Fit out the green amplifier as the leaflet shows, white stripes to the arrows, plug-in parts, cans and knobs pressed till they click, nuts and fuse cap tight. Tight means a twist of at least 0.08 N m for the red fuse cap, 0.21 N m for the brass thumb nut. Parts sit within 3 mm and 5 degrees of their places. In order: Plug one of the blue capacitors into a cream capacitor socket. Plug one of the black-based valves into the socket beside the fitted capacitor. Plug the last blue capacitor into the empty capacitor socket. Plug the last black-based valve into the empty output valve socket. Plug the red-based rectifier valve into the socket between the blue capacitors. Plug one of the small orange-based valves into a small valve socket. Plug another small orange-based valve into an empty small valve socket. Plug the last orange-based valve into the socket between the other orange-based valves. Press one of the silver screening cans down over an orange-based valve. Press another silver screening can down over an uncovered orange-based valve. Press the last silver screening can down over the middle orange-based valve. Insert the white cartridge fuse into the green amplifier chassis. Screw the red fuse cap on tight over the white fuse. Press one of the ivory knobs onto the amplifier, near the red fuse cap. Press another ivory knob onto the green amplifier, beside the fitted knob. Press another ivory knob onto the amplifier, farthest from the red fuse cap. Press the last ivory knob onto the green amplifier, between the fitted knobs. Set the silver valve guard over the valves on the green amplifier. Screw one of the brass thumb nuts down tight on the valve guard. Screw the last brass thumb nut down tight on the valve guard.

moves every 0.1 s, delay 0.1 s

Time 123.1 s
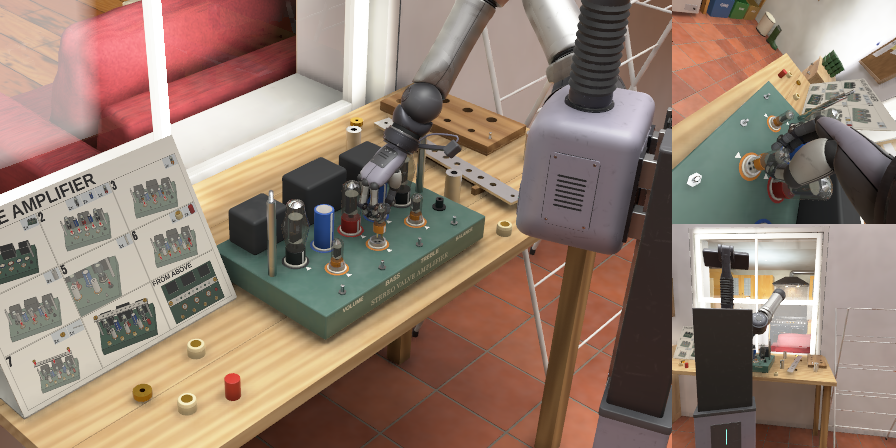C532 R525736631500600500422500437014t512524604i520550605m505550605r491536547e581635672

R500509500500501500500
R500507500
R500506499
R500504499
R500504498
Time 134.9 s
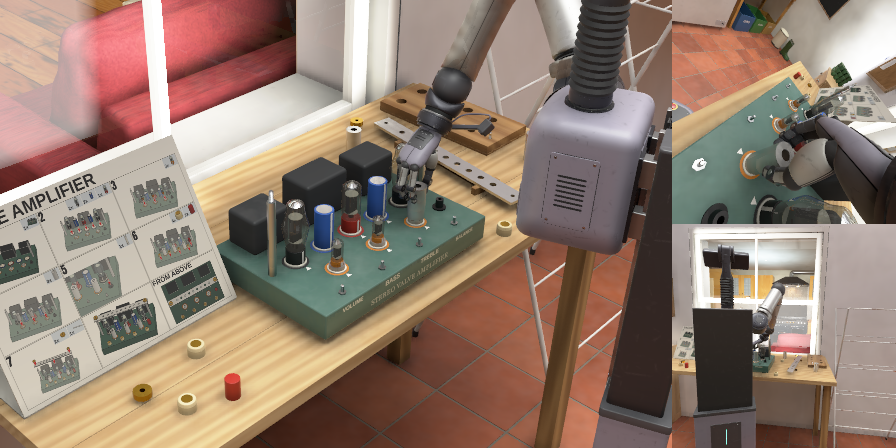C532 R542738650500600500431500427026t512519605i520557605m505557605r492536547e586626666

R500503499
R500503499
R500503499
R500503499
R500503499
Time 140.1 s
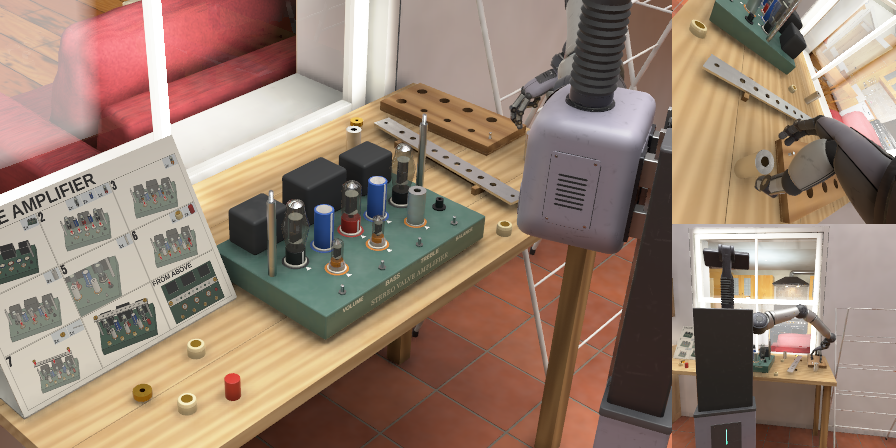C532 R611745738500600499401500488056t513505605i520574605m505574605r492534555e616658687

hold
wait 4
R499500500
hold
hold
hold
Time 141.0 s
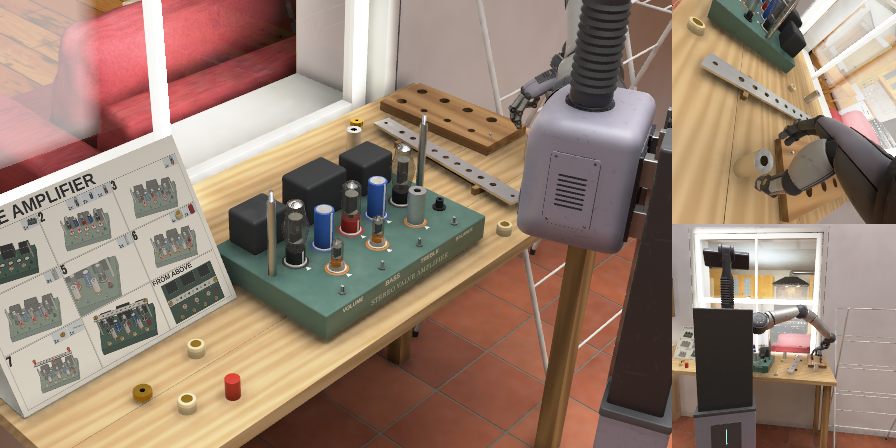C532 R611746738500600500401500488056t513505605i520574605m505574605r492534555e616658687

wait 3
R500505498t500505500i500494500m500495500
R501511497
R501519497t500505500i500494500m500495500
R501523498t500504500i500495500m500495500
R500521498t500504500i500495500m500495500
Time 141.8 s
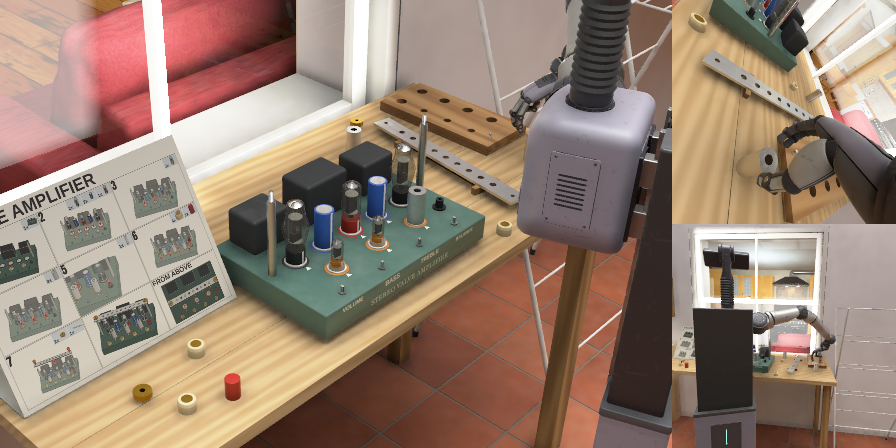C532 R611750738500600500401500488046t513510605i520567605m505569605r492534555e617662688

R500515499t500504500i500495500m500495500
R500508499t500504500i500495500m500495500
Rt500504500i500495500m500495500
Rt500504500i500496500m500495500
Rt499504500i500496500m500495500
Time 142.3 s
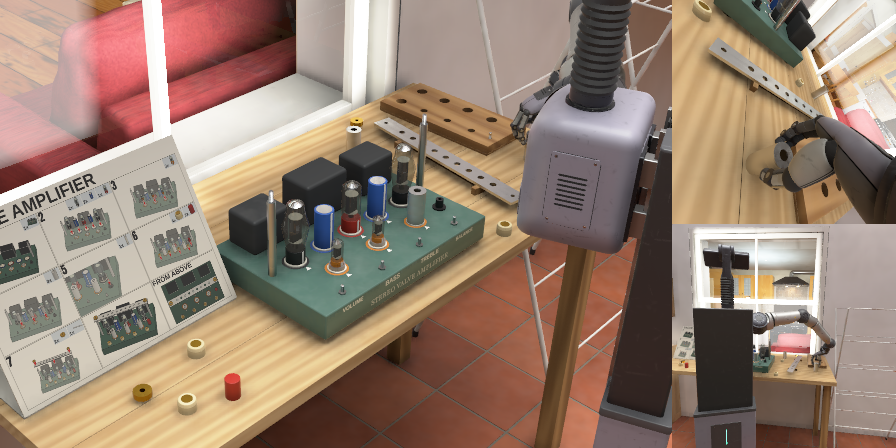C532 R611755738500600500401500488032t513516605i520559605m505561605r492534555e619665688

Rt499505500i500496500m500495500
Rt500501500i500499500m500499500
Rt501506499i500498499m500498499r500500499
Rt501512497i499496499m500496498r500500497
Rt501515496i499494498m500494497
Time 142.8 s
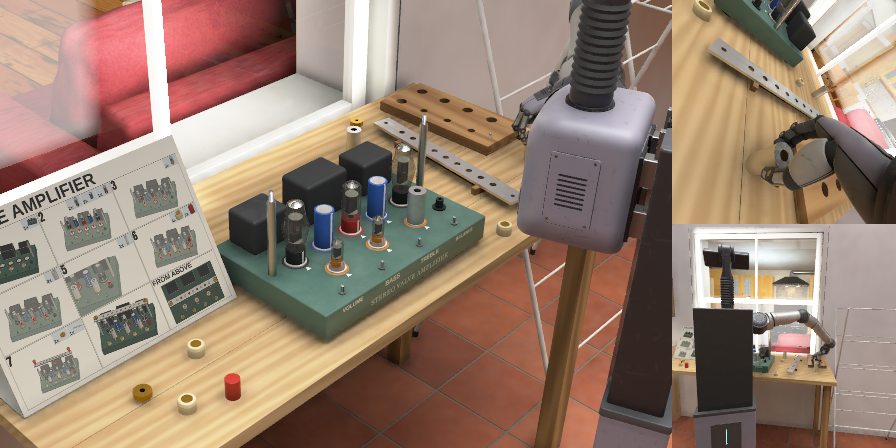C532 R611755738500600500401500488028t513517605i520557605m505558605r492534555e619665688

Rt501514497
Rt501514497i499492498m499492498r500500498
Rr500500498
R499498499r500500498
R499496499
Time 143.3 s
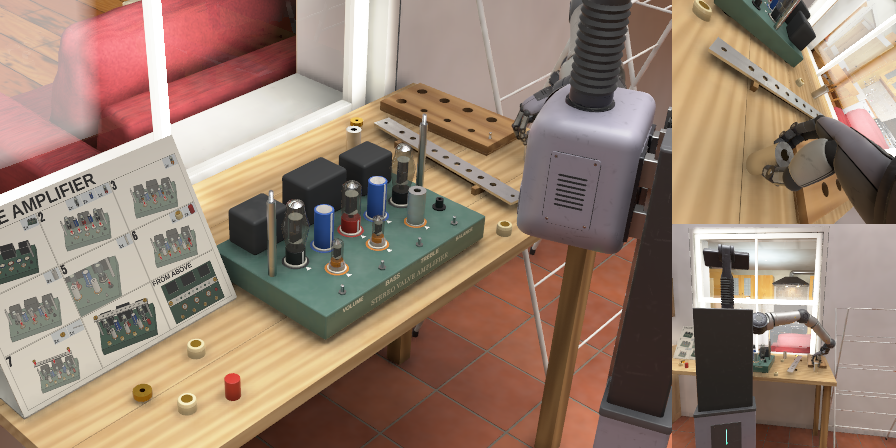C532 R611755738500600500401500488026t513519604i520557605m505557605r492534551e619665688

R494491498r500500498
R486484497500498500500
R470476496500497500500
R450471493500495500500r500501498
R434468489500493499500
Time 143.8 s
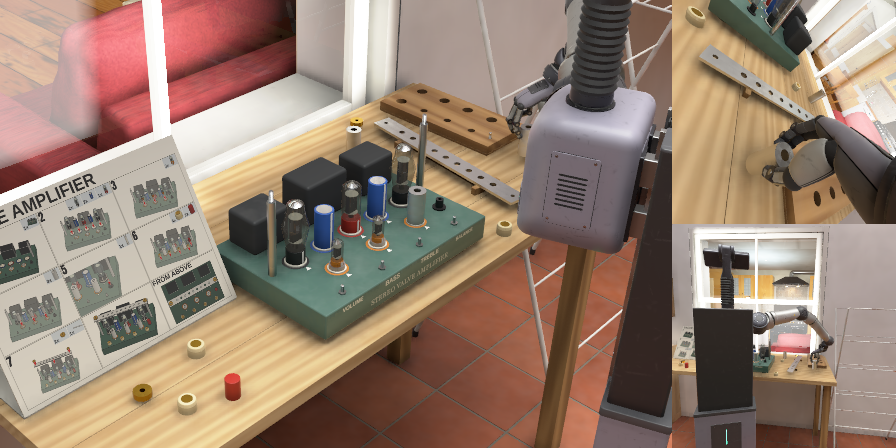C532 R603749737500600500401500486026t513519604i520557605m505557605r492534549e614658688

R423467484500491499500
R419466480500491500500e459467488
R419467476500491500500r500501499
R422467471500491501500
R426467467500490500500
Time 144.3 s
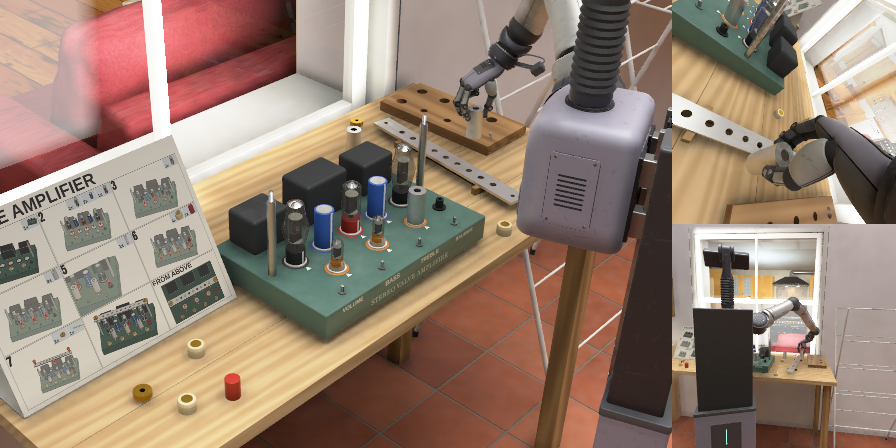C532 R575737731500600500403501475026t513519604i520557605m505557605r492535547e601647684

R430466462500490500500
R434467458500490500500e468472474
R437467454500490500500e470472471
R441467450500490501500e473473469
R444467446499491501500e477473466
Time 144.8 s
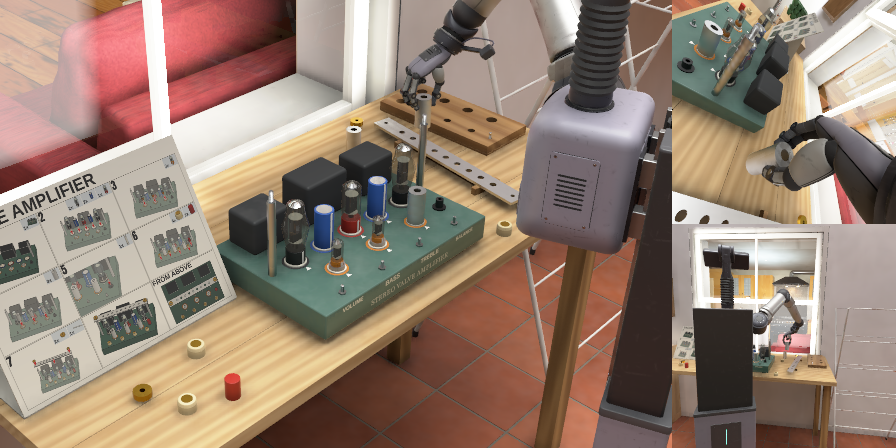C532 R547724716501600501408501462026t513519604i520557605m505557605r492536546e588635674

R448467442499491501500e480474464
R452468437499491500500e482475462
R456472433500490500500e485476460
R459478429500490500500e487479460
R463485425500490500500e488482462
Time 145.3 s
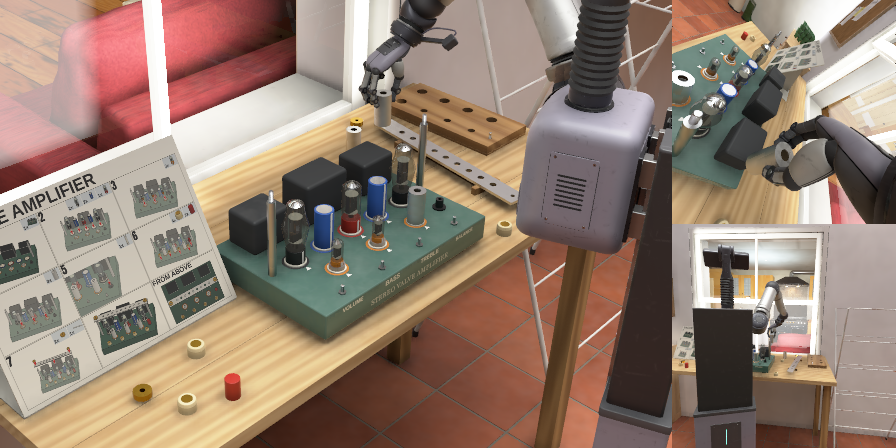C532 R526711691500600500414500450026t513519604i520557605m505557605r492536546e579624659

R466492421500490500500e489485463
R470496417499490500500e490487463
R474499412499490500500e491489462
R477500408499491500500e493490461
R481505404500491500500e493492462
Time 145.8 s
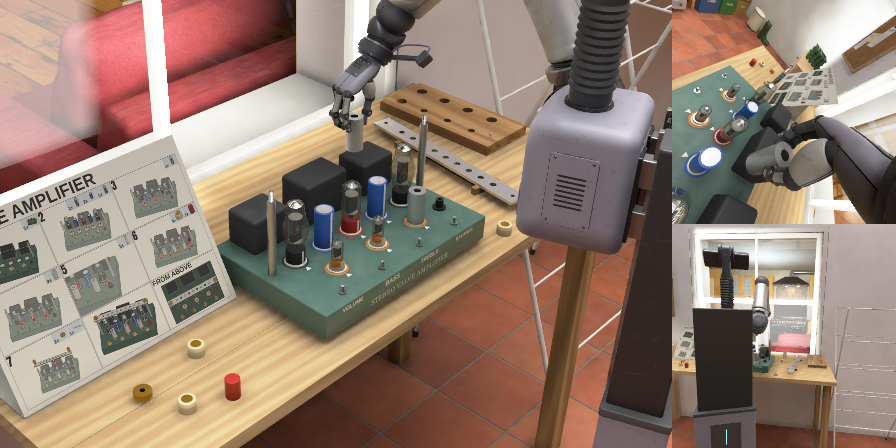C532 R512709659500600500421500438026t513519604i520557605m505557605r492536546e574617643

R485513401500491500500e491496466
R489523404500491500500e486502474
R493532413499492500500e480509485
R496533431499494500500e479512495
R498527454499496500500e483511501
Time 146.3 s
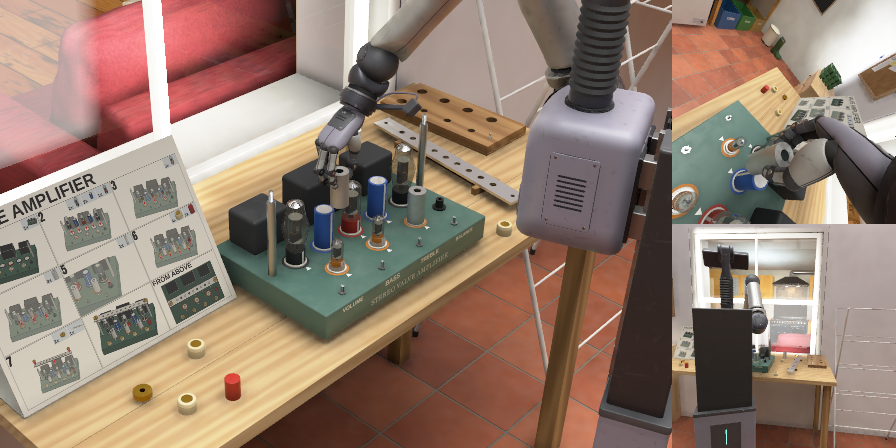C532 R506718618501600500430501429026t513519604i520557605m505557605r492536546e567617629

R500517475
R500508489
hold
hold
hold
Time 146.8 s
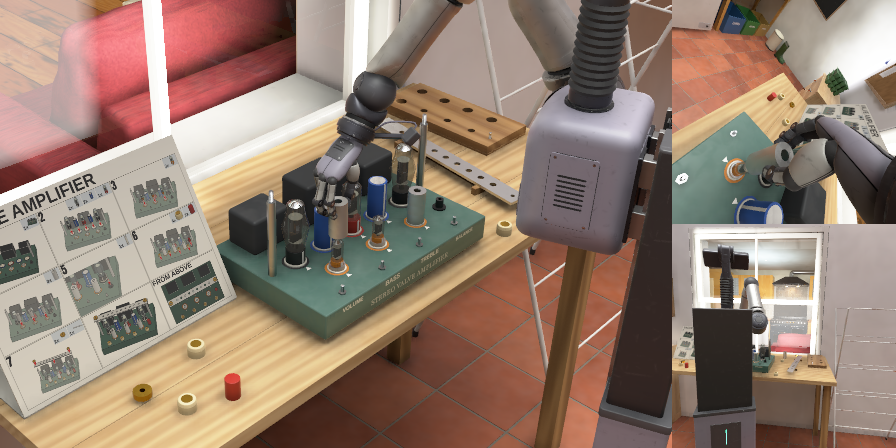C532 R506722612501600500431500427026t513519604i520557605m505557605r492536546e564620630

hold
hold
hold
hold
hold
R501500499
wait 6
R500502500
R500506501
R500514501
R500522501
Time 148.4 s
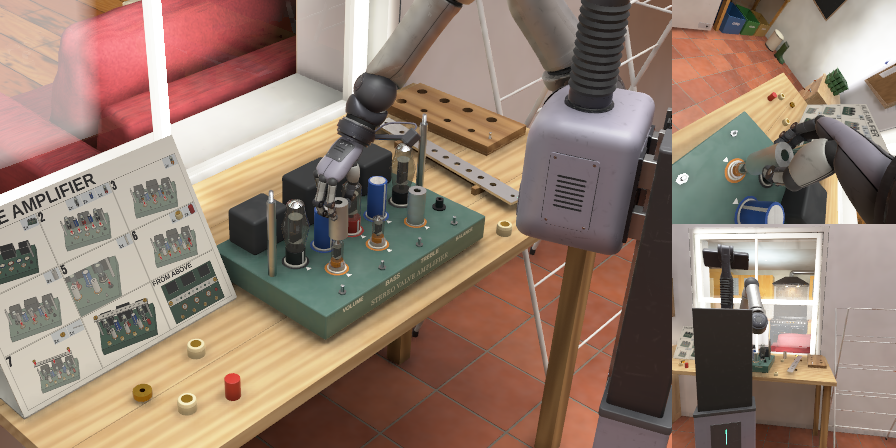C532 R506724612501600500431500427026t513519604i520557605m505557605r492536546e563621632

R500529500e484520524
R500531500e483523526
R500527500e486522524
R501521500e490518519
R501512499
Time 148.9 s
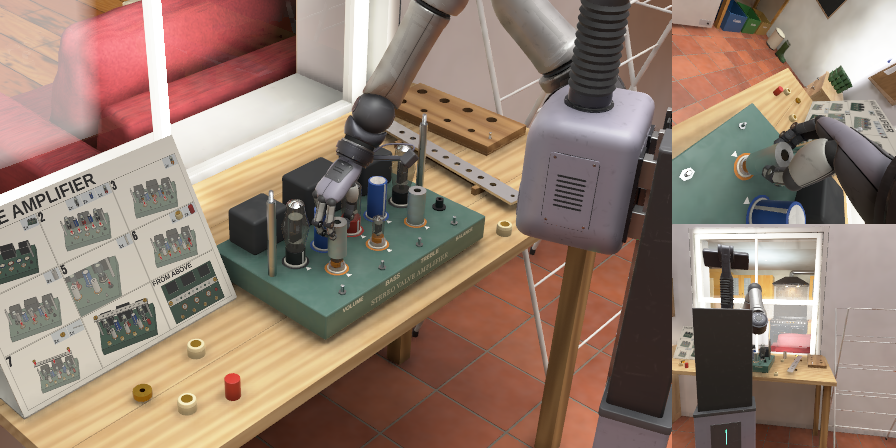C532 R506734612501600500431500427026t513519604i520557605m505557605r492536546e558627640

hold
hold
R500500499
hold
hold
hold
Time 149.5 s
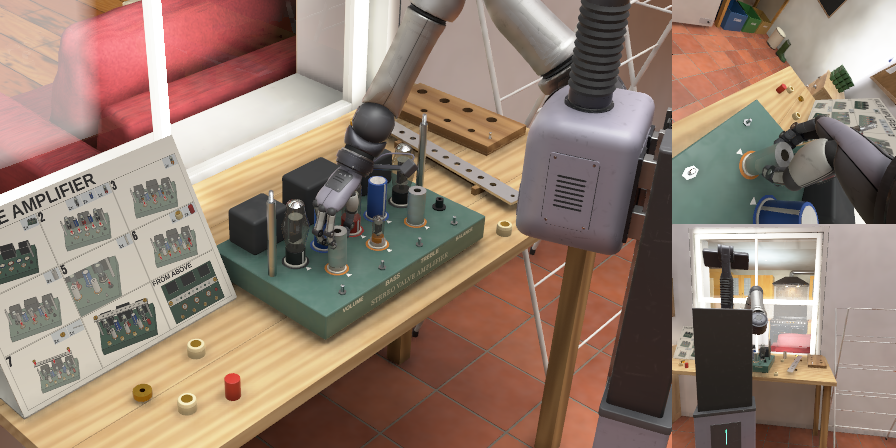C532 R506737612501600500431500427026t513519604i520557605m505557605r492536546e557630643

R500500499
R500501499
R500502499
R501502499
R501503499
R501503499t500514497m501493497
R500503499
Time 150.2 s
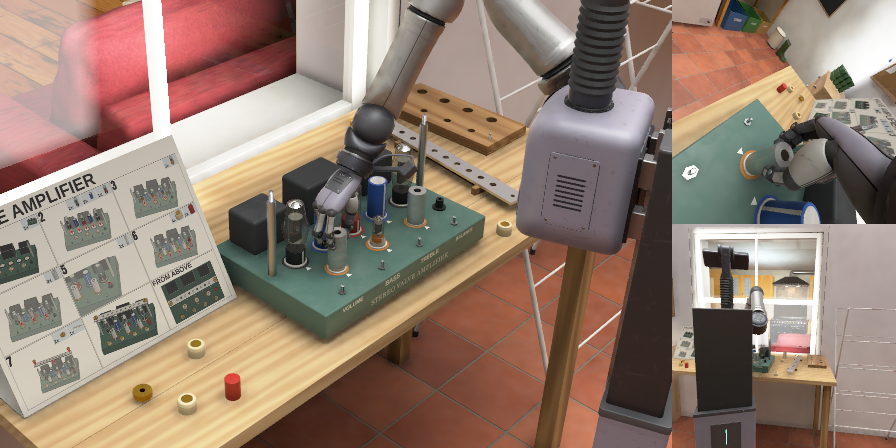C532 R506738612501600500431500427026t513519604i520557605m505557605r492536546e556632644

R500502500
R500502499
hold
hold
hold
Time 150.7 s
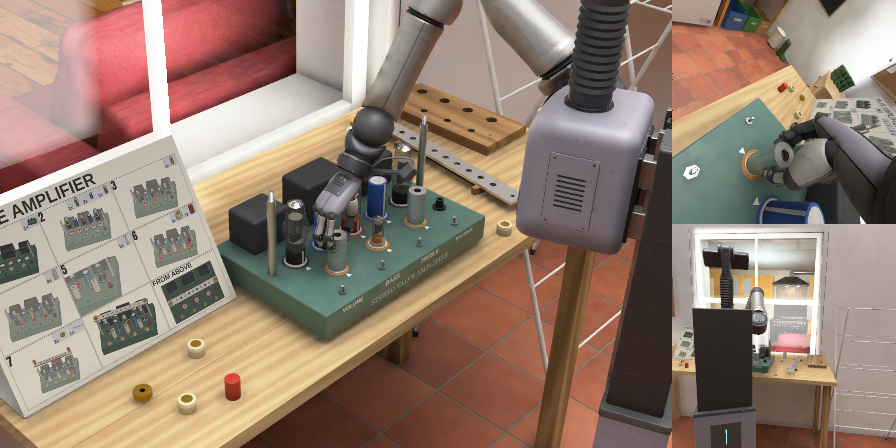C532 R506739612501600500431500427026t512518604i520556605m506557605r492536546e556632645

Rt502519495i498491498m500491497r500500501
R500503500t504531489i498485496m499485494
R500505500t506539482i497480493m499481491
R500507500t506540481
R500508500i497479492m498480491
R500508500501500500500
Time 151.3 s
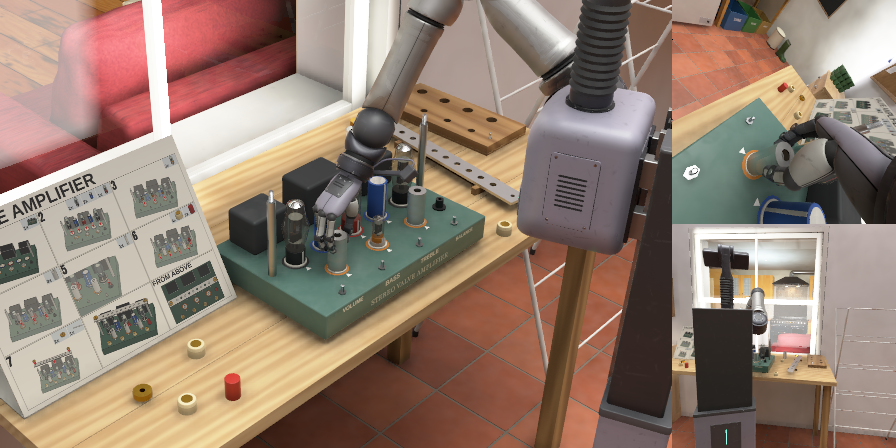C532 R506740612500600499431500427025t512519604i519556605m508557604r492536547e556633646

R500508500i498480492
R500509501
hold
hold
hold
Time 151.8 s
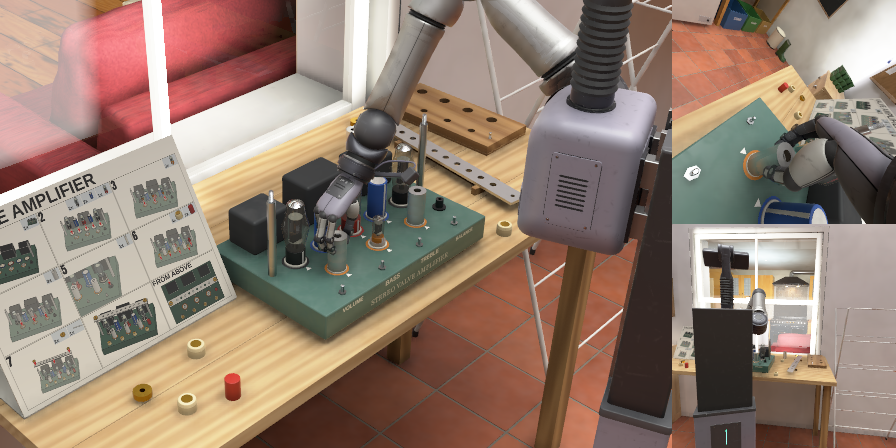C532 R506740612499600500431499427025t512519604i517555605m506556604r492536547e556634648

R499509501
hold
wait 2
R499503502t504532488i500485495m498485495
R499497502t501512498i500495499m499495499
R500494502t500499500i500501500m501500500
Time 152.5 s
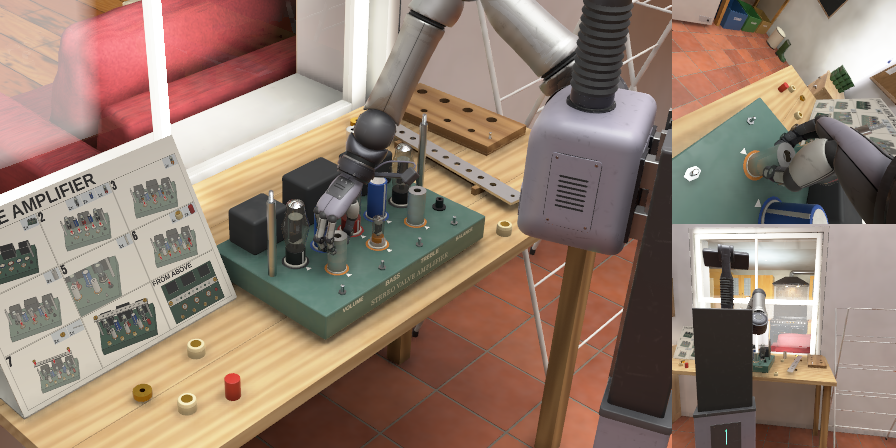C532 R506740612500600500431500427025t512519604i518556605m505557605r492536547e556634648

R500489502t500498500i499502500m501502500
R503477508500502500500t500497500i499502500m501503500
R507463516500505500500t500496499i499503499m500503499
R513452532500510500500t500490500i500511500m500512500r500499503
R519447548500516500500t500489500i501514500m499516500r500498505e546457481
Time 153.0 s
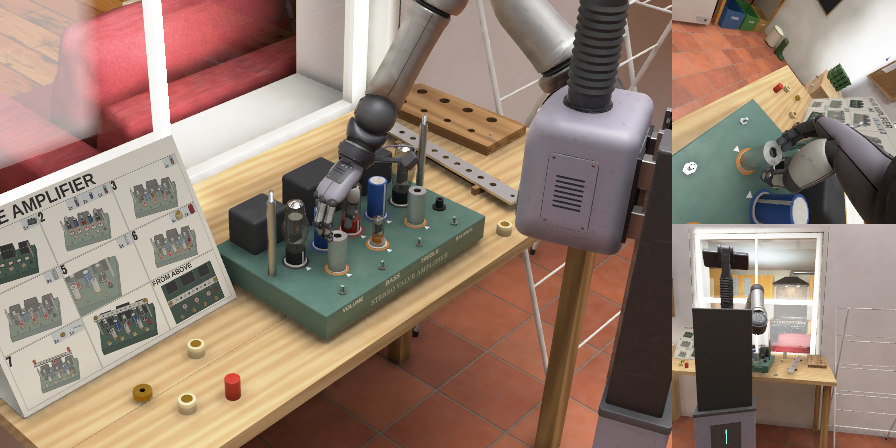C532 R507730617500600500428500430039t512512604i517564605m506563605r492535548e563624642

R522453562500520500500i502510500m499511500r500498505e547465488
R522465571500523500500t501496500m499504500r500499505e540475496
R520479577500524500500t501499500e530487507
R517490580500524500500m500499500e520496514
R514496582500524500500e512502518
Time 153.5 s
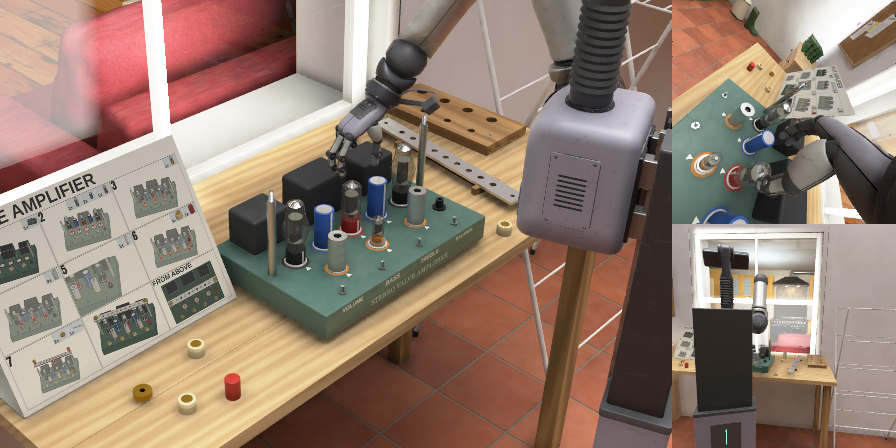C532 R515717642499600500412499453057t513504604i519574605m505574605r492533555e577615640

R512499584501524499500e505506519
R510500585501524499500e499508520
R507501586501524499500e494512521
R504504588501525500500e489518525
R501510589501525500500e485525529
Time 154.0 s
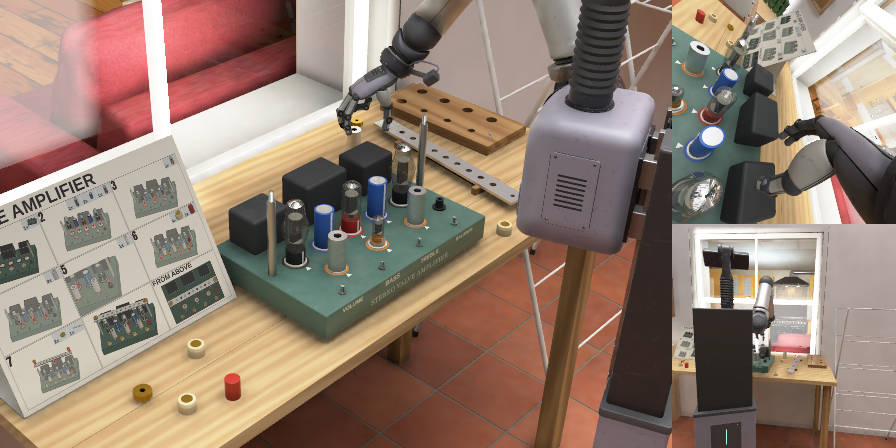C532 R520717680500600500401500488057t513505604i519574605m505574605r492534555e578619650

R499523591501525500500e480535538
R496537592501524500500e477548544
R493548594501524500500e474562547
R491554594501524500500e474573544
R490554586501522500500e477579538
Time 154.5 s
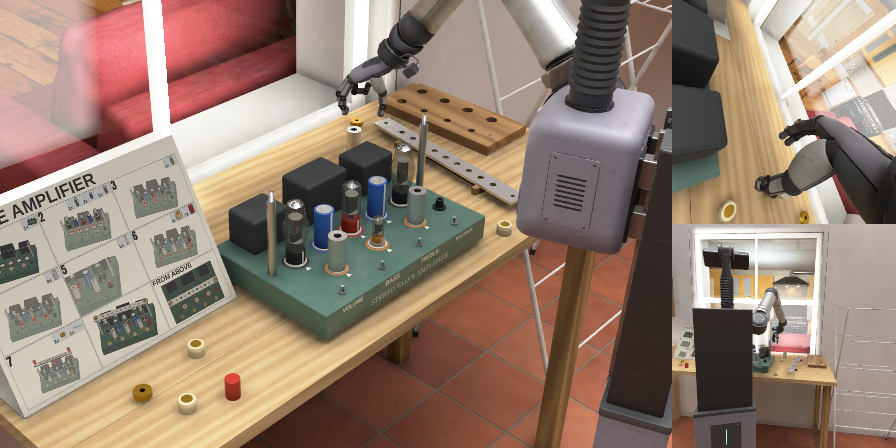C532 R518731718500600499402501522057t513505604i519574605m505574605r492534555e568638667

R491550573501518501500e482580530
R493537550501513501500
R495524530501508501500
R497511513
hold
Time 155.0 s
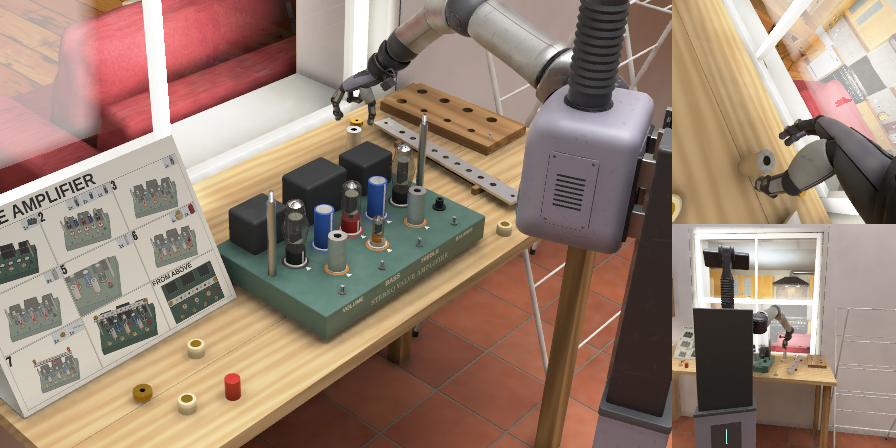C532 R516745739500600499408501539057t513505604i519574605m505574605r492534555e563660674

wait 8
R500498499
hold
hold
hold
hold
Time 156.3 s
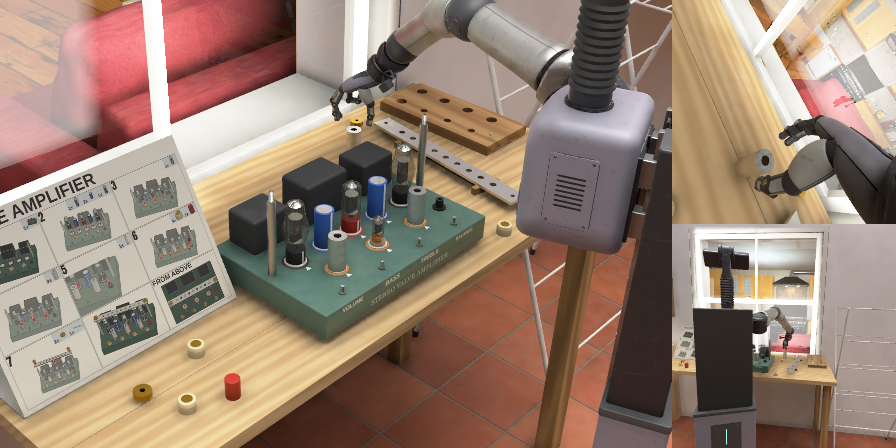C532 R515746740500600500408500539057t513505604i519574605m505574605r492534555e563663675

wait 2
R501505498t500505500i501494500m500495500
R501512498
R501520498t500505500i500494500m500495500
R501523499t500505500i500495500m500495500
R500520499t500505500i500495500m500495500
R501515499i500495500m500495500
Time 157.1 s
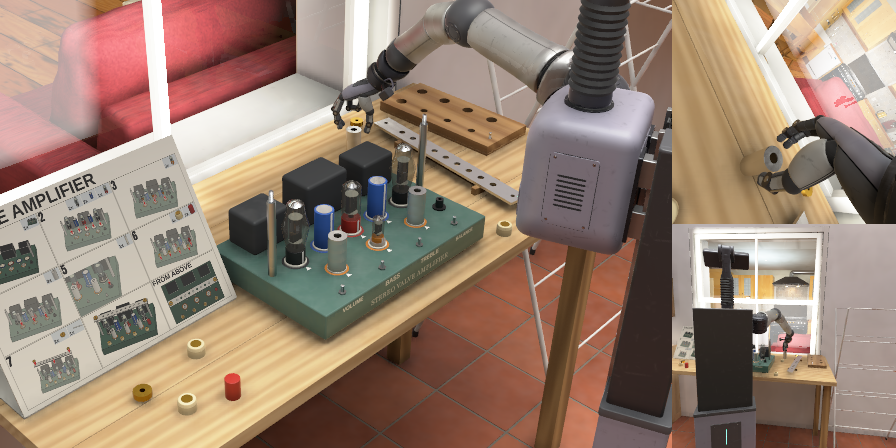C532 R515752739500600500408500539043t513511604i520566605m505567605r492534555e563668676

Rt500504500i500495500m500495500
Rt500504500i500495500m500495500
R500500499t500504500i500496500m500495500
Rt500504500i500496500m500495500
Rt499504500i500496500m500495500
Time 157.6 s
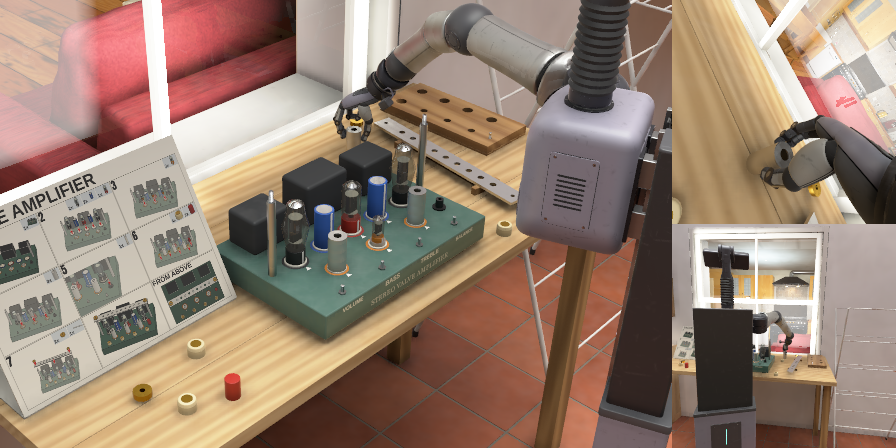C532 R516755739500600500408500539031t513516605i520559605m505560605r492534555e564670677

Rt500501500i499500500m500499500
Rt500507499i499498500m500498499
Rt501513497i499496499m500496498r500500498
Rt501515496i500494498m500494497
Rr500500497
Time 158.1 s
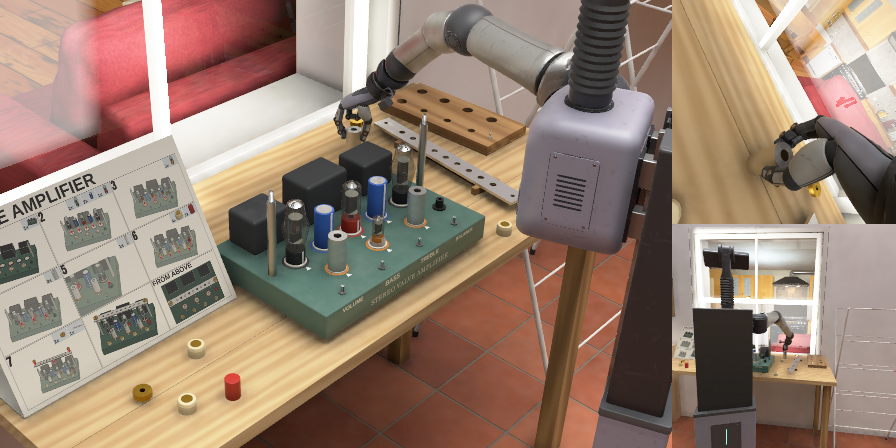C532 R515755739500600500408500539027t513519604i520558605m505558605r492534554e564670677

Rt501514497i499492498m500492498
Rr500500498
R500497497r500500498
R500494495501499500500
R498484487501495500500r500500498
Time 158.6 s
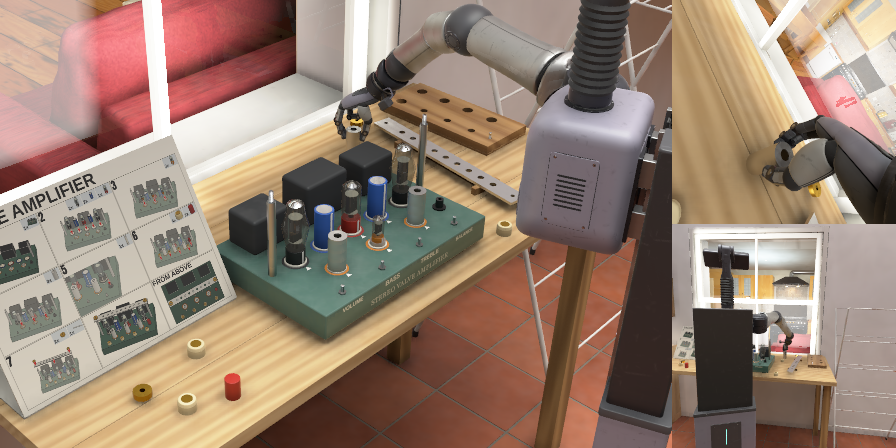C532 R515755739500600500408500539026t513519604i520557605m505557605r492534551e564670677

R495471475500490500500
R493458460500484500500
R492448445500479500500r500501498e502438479
R492442433500476500500e504433472
R494440426500474500500e507434466
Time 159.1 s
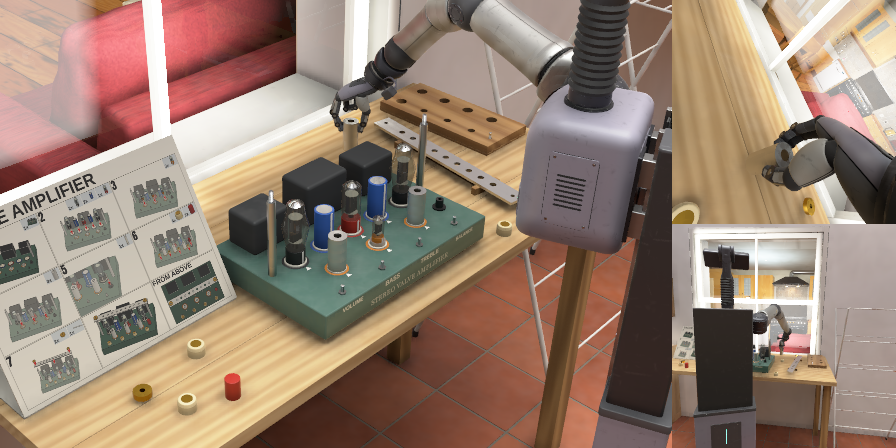C532 R513742726500600501402499522026t513519604i520557605m505557605r492534548e564649671

R497439422500473499500e511437461
R501439419500472499500r500501499e514441457
R504442417500472499500e517446454
R507448414499472499500e519452452
R510459412499472499500e520459454
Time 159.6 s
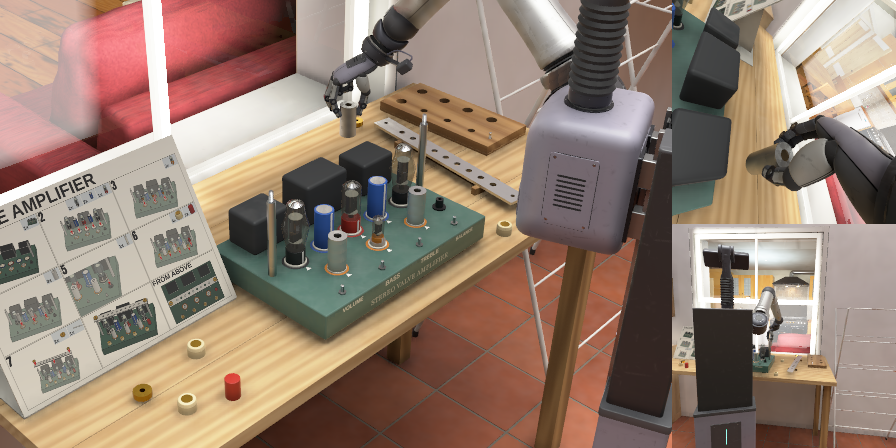C532 R512718695499600501401500484026t513519604i520557605m505557605r492535547e570625653

R513473410499472499500e520467458
R517486408499472499500e520473463
R519495405499472499500e519478466
R521503405499473500500e517483472
R523513409500474500500
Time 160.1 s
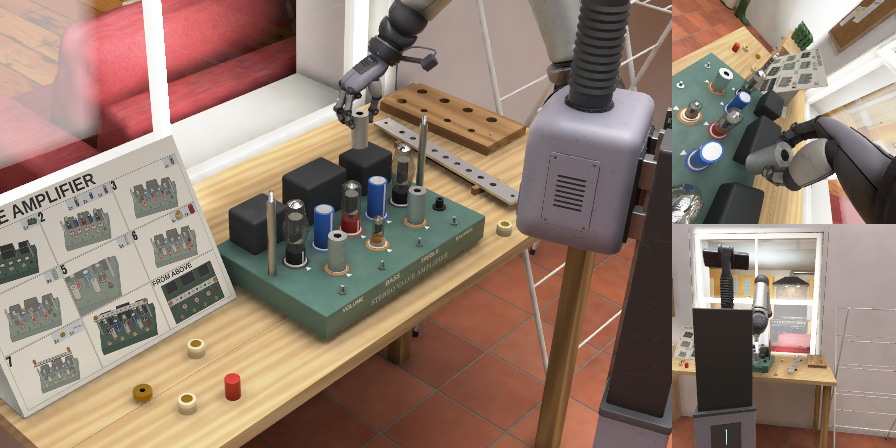C532 R517709658500600501415500448026t513519604i520557605m505557605r492536547e578614638

R521524422500478500500
R517533441500483499500
R511533462499490499500
R506526480499495499500e488511517
R503516491e492508512
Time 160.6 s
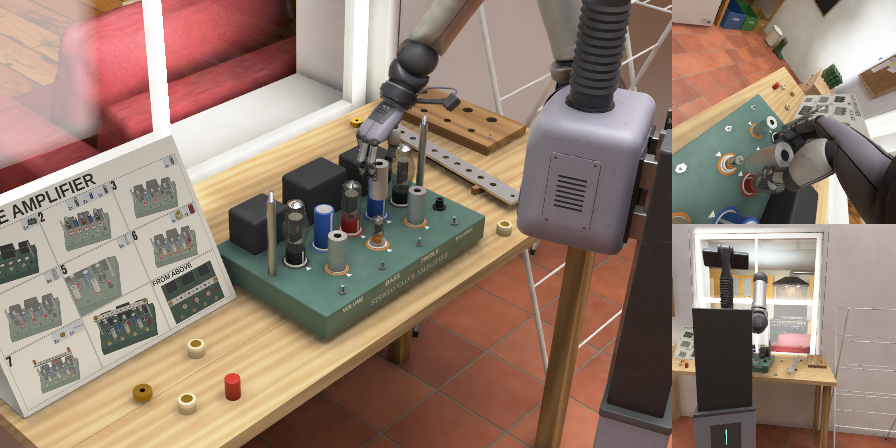C532 R524718633500600501430501429026t513519604i520557605m505557605r492536547e578614639

Re495504505
hold
R500500499
hold
hold
hold
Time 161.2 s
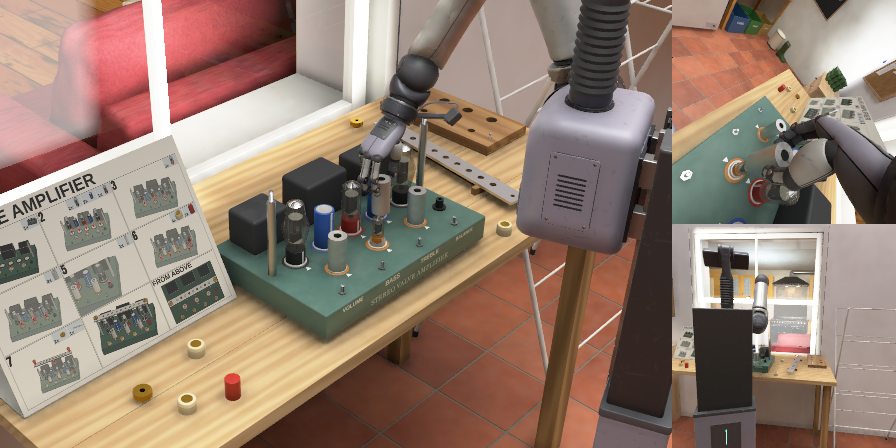C532 R524722631500600501431500428026t513519604i520557605m505557605r492536547e576616642

hold
R499500499
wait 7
R500502500
R500506500
R499515501t502515497m499492497r500501500
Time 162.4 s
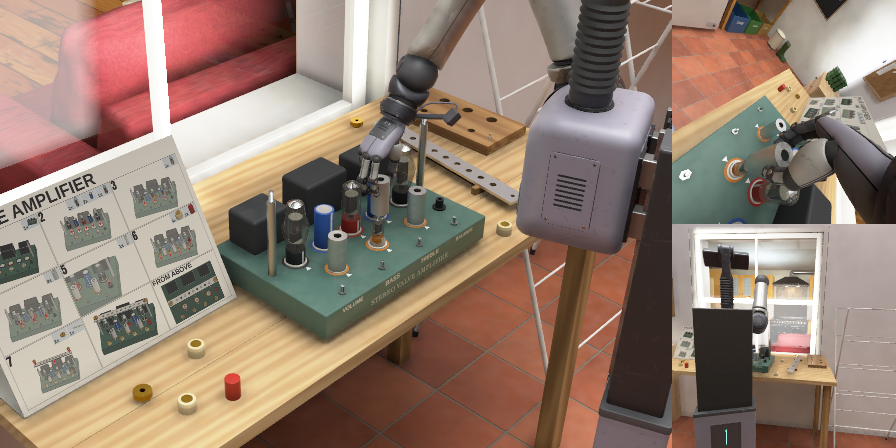C532 R524723631500600501431500428026t513519604i520557605m505557605r492536547e576616643

R499523500
R500529500
R500531500e488524530
R501526499e490522526
R500520499e493518519
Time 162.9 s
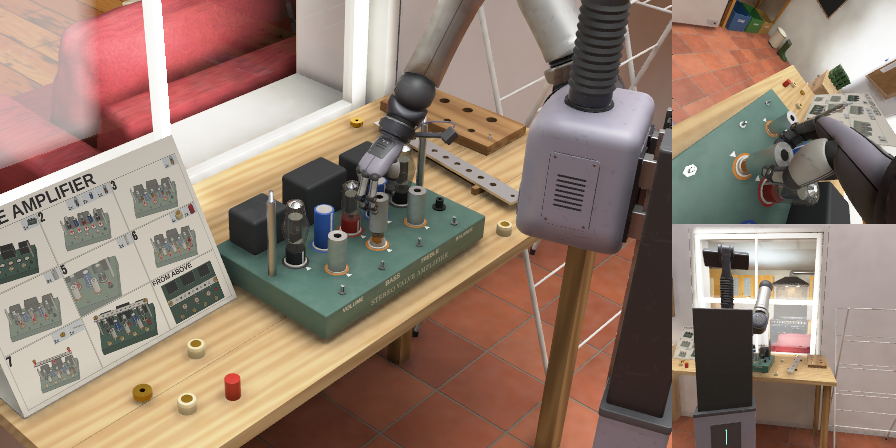C532 R524733631500600500431500428026t514519605i520557605m505557605r492536547e572622651

R500511499e496511512
R500505499
hold
hold
hold
R500500499
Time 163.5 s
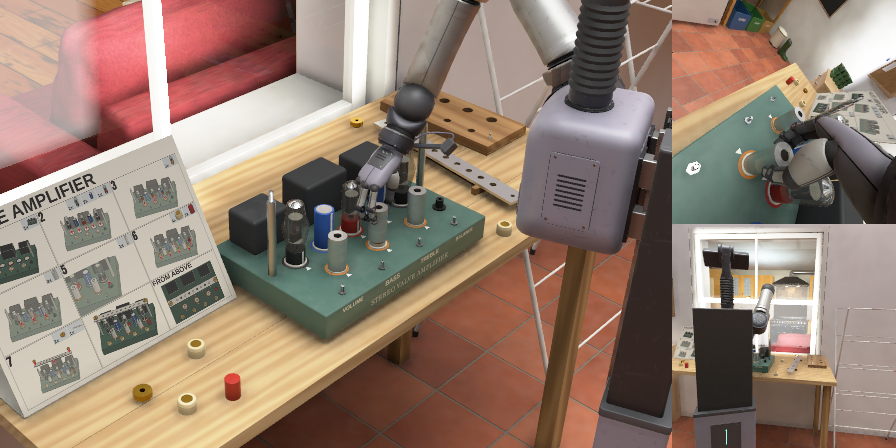C532 R524737631500600501431500428026t514519605i520557605m505557605r492536547e570627657

R500501499
hold
R500501499
R500501499
R500502499
R500503499t500515497
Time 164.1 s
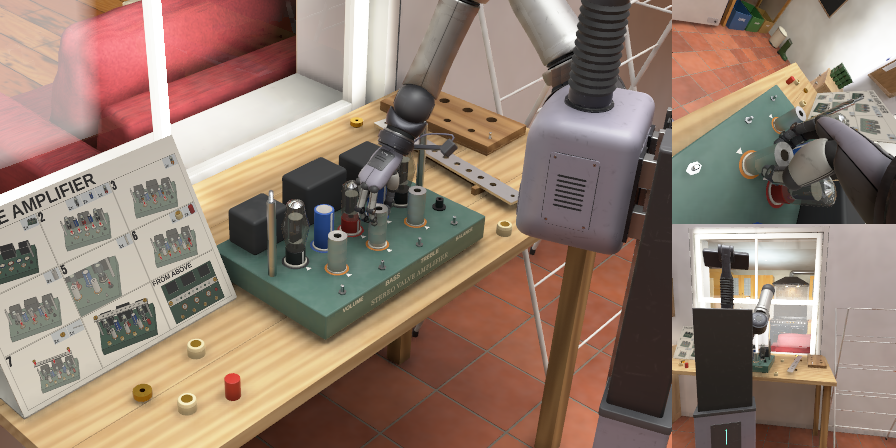C532 R524738631500600500431500428026t514519605i520557605m505557605r492536547e570627657

R501503499
R501503499
hold
hold
hold
R500500499t501519495i499491498m500491497
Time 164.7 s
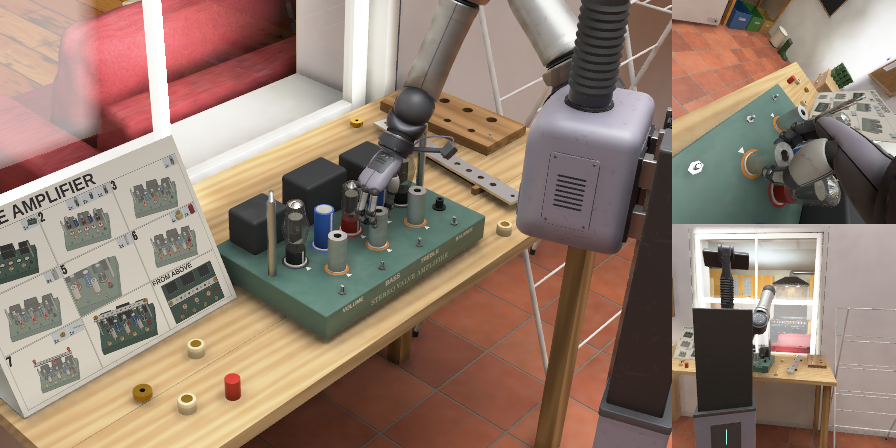C532 R524739631500600501431500428026t513519605i520557605m504557605r492536547e570629659

R500503499t503531488i498485495m500485494r500499501
R500505499t504540481i498480493m500481491
R500507499m500480491
R500509499i497479492m499479490r500501500
Rt505539481
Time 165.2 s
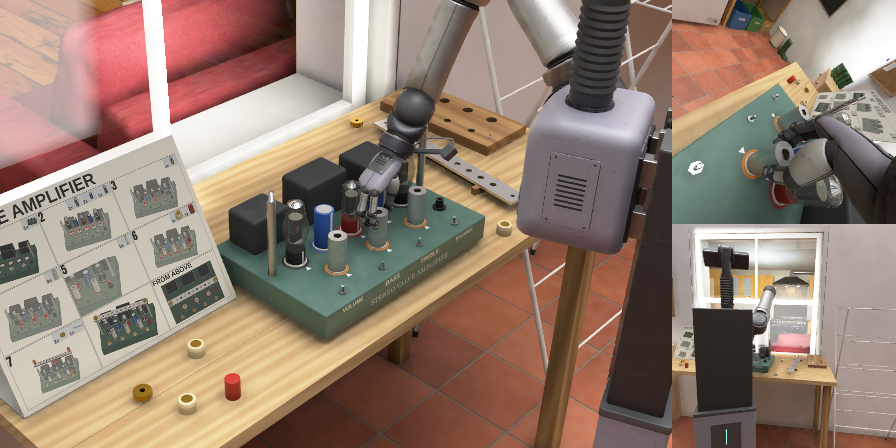C532 R524740631500600500431500428024t512520604i522556605m506557605r492536547e570630660

Ri495481493
hold
R498507500
R498507501500500500500
R497507501
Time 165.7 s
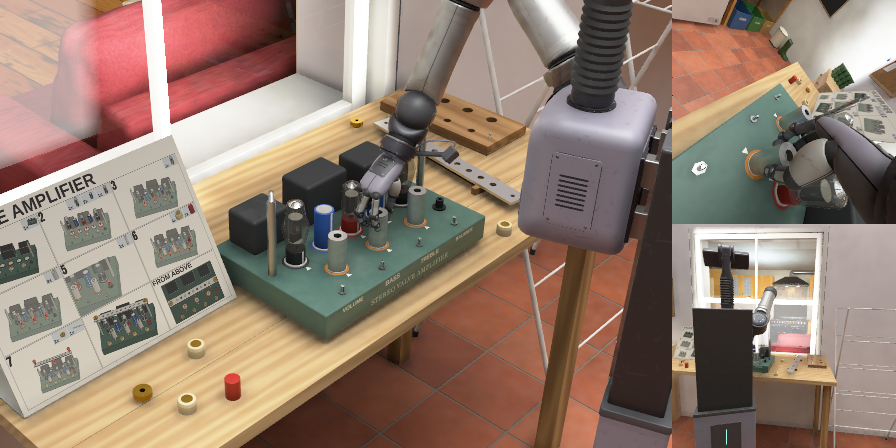C532 R525741631500600501431500427022t512520604i521554605m498555604r492537547e570631662

R497508501t506539480m506482492
hold
hold
hold
R499502500t503532488i497486495m500485494
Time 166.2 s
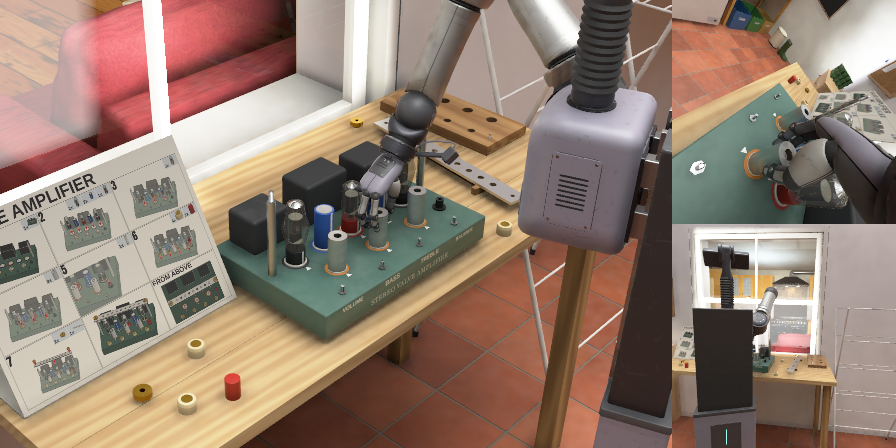C532 R524741631499600500431500427023t513520604i521554605m504556605r492537547e570632662

R499496500t501512498i499495499m500495499
R499493500t500499500i500501500m500501500
R499489500t500498500i500502500m500502500
R499477502t500497500i499503500m500503500
R500464506500501500500t500497500i499503500m500504500
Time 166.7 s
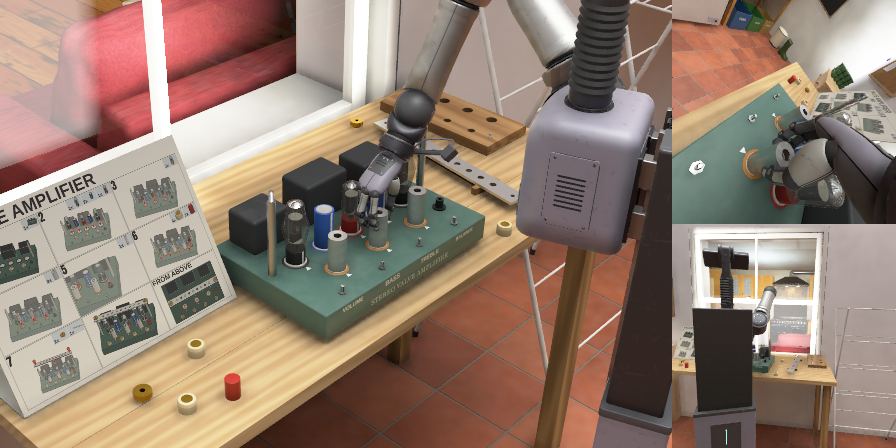C532 R524739631500600500431500428029t514517605i522557605m503558605r492537547e571628658

R502453520500504500500t499495500i499507500m501506500r500498503e519461456
R504447538500508500500t499497500i499507500r500499504e525464457
R508449563500514500500t499499500i499504500m501503500r500499504e526472469
R511456582500519500500m501501500r500499505e523483486
R516471594500522499500t500501500e516495505
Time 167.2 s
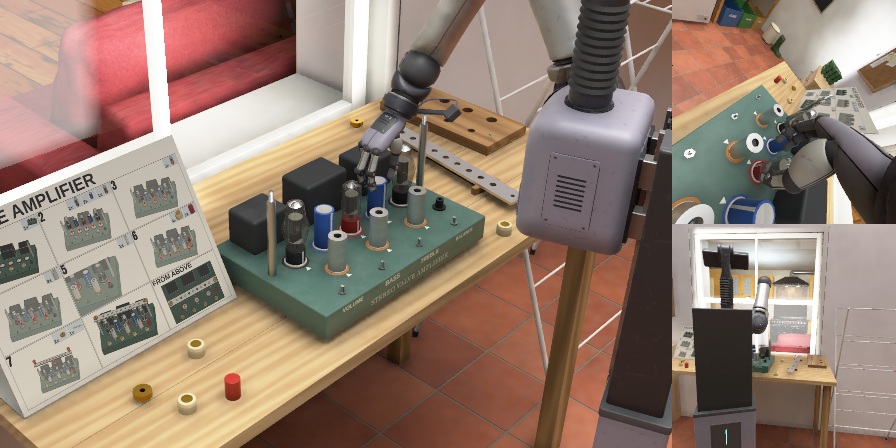C532 R525720645499600500424499435040t513513605i520565605m504564605r492535551e580615644

R519485598500523499500r500499503e510505520
R522500596500524499500e506514532
R525511593500524499500e504520538
R528520589501524500500e504524542
R531525585501524500500e505528544
